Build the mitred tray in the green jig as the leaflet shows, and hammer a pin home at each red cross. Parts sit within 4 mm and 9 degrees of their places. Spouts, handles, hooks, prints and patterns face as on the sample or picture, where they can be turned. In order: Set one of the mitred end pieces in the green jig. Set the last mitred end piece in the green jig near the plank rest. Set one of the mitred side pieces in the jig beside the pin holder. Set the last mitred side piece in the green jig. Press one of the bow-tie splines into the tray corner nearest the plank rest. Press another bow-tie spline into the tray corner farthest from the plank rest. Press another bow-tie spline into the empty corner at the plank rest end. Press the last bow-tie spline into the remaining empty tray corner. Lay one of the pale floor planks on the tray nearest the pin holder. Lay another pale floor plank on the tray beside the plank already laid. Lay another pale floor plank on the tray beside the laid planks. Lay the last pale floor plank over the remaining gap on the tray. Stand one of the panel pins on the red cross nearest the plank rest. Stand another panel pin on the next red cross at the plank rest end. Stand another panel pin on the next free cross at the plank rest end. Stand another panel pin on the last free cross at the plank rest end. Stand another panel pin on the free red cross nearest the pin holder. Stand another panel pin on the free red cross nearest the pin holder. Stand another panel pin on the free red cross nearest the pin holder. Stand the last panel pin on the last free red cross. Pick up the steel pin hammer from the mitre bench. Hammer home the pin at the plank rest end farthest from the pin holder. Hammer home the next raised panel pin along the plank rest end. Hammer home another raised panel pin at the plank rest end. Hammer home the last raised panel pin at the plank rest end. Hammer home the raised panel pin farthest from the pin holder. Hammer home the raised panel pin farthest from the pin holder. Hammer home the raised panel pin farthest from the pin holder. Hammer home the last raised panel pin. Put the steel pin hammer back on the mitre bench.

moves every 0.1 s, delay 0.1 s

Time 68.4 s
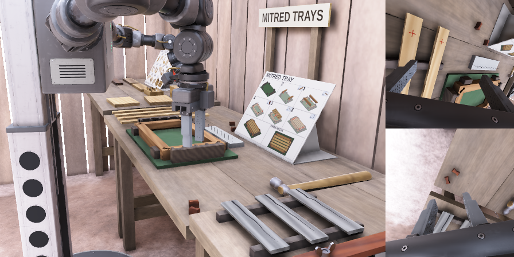C515 R501565458500600500549500587045e471483408 L500582694537579451535439429110e415514712

L555527438502512500500e570517478
L552520438505513501500e571507473
L548512443508514501500e570496469
L544505450511514501500e567486466
L534502464514512503500e558481465
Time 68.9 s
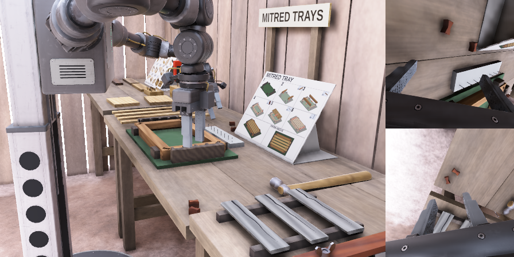C515 R501565458500600500549500587045e471483408 L528595663525581447518442420110e451522700

L521501481515509506500e546476468
L512499495515506507500e537475472
L509495505515504507500e532472474
L509491510515502506500e526472475
L508488515516501505500e522473477
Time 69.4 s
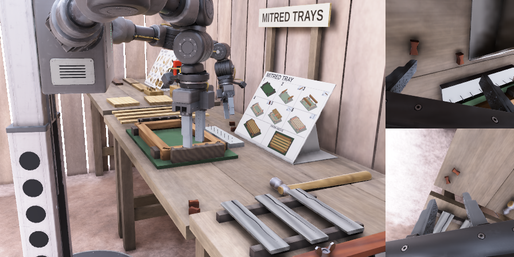C515 R501565458500600500549500587045e471483408 L539595654509594466509466407110e475510684

L506487518515500504500e517477481
L504487520513499504500e515477483
L503487521511498503500e510481486
L503486519510498502500e508483489
L502488515509498502500e507487490
